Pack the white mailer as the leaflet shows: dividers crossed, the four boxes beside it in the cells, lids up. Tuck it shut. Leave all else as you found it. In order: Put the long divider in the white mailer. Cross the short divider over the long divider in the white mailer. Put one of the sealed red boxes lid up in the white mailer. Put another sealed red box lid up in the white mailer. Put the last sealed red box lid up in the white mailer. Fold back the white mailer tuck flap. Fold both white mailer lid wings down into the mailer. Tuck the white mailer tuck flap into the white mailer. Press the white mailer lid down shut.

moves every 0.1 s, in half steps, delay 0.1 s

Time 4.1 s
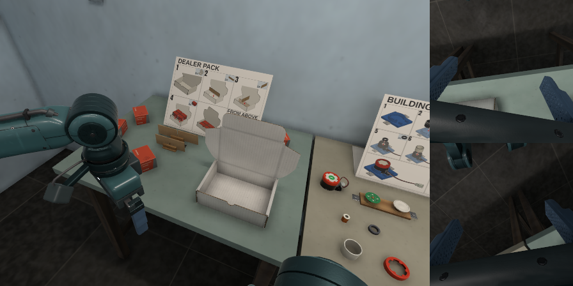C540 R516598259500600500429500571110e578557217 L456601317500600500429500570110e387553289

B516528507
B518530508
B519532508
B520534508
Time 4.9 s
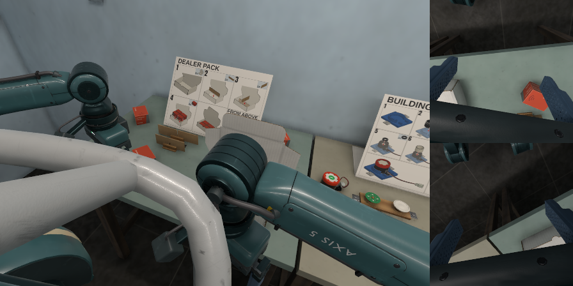C540 R504598293500600500426500567110e568557253 L442601348500600500426500567110e374553315

B523539510
B522538509
B522537509
B522537509
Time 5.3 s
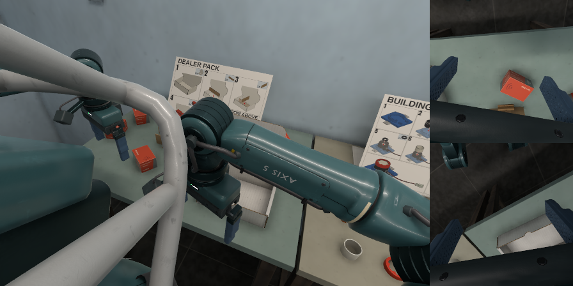C540 R497598313500600500424500565110e561557274 L432601366500600500424500565110e366553331

B521535509
B520534508
B518531508
B517529507
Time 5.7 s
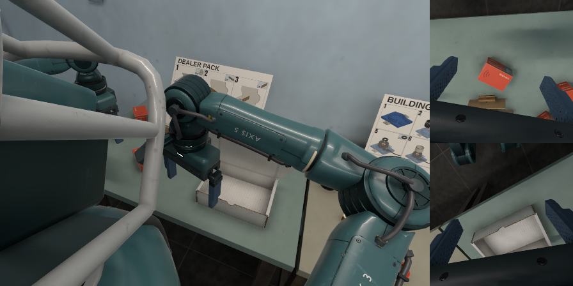C540 R489598330500600500423500563110e555557294 L423601382500600500422500563110e358553346

B515526506
B514524506
B512521505
B510517504
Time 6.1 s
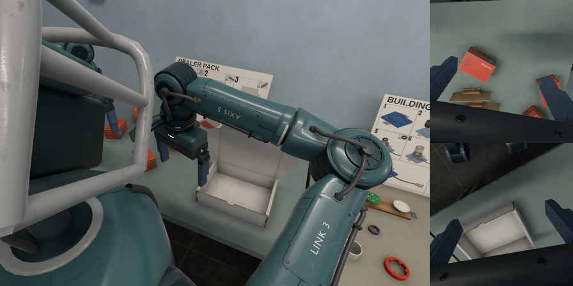C540 R482598344500600500421500562110e548557312 L416601394500600500421500561110e350553359

B508513503
B506509503
B504506502
hold
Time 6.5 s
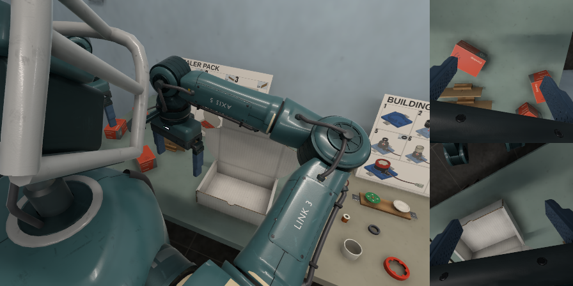C540 R480598349500600500421500561110e546557316 L413601399500600500420500560110e348553362

hold
hold
hold
L499502504500502497500
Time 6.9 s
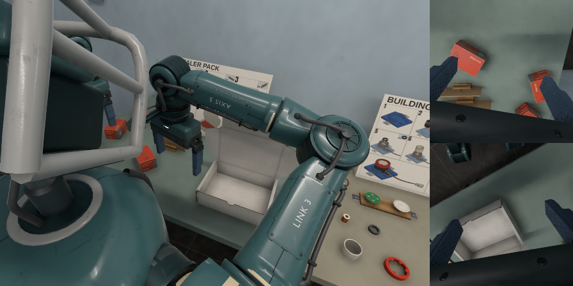C540 R480598350500600500421500561110e546557317 L413601399500600500420500560110e347553363

L499506510498504493500
L499510518497504492500e492530511
L501516525495508487500e490542516
L502522530495512485500e490550519
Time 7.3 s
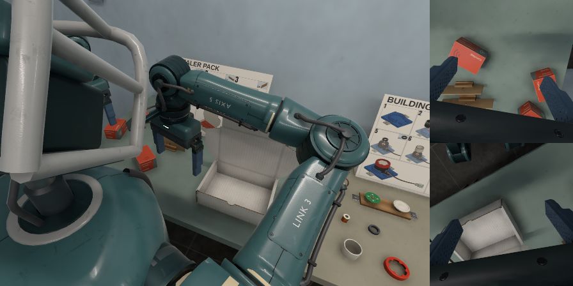C540 R480598350500600500421500561110e546557317 L413602402506600498422505563110e346556364

L506528534495514482500e495556523
L514534538495518482500e499566530
L521540542497524480500e508572538
L531546543497530480500e516570544
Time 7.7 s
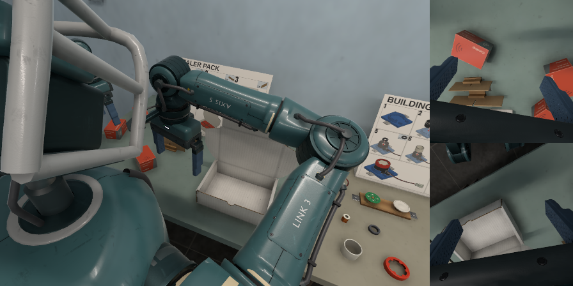C540 R480598350500600500421500561110e546557317 L415609410519598493433518571110e345569369

L545550543497534483500e531566552
L557552541500538486500e542564557
Re501498499 L566548538503542489500e552552558
L574544535507546493500e562534562
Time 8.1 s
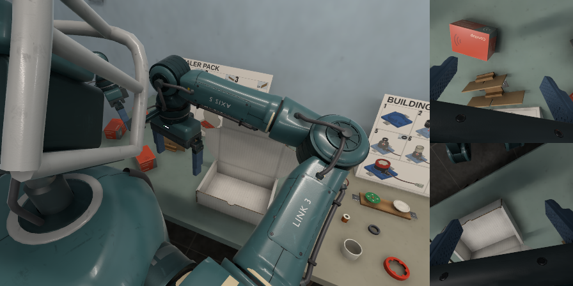C540 R480598350500600500421500561110e546557317 L425620419529595484457527586110e351584380

L584536536511550497500e578524566
L583530532511550503500e582510562
L576522528514548505500e576494551
L570512528517546508500e579486545
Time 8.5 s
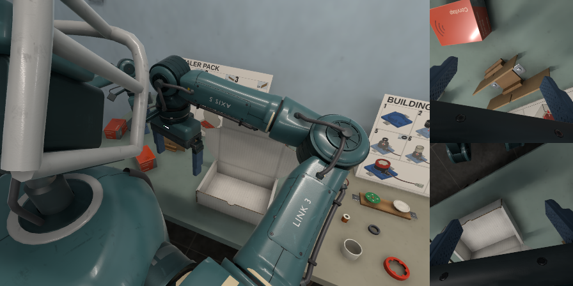C540 R480598350500600500421500561110e546557317 L442627427523596481492521597110e367590394

L561504528519542512500e573476537
L554498527519538512500e567468531
Re501500499 L546490527519534512500e560466521
L534486525519528512500e550468515
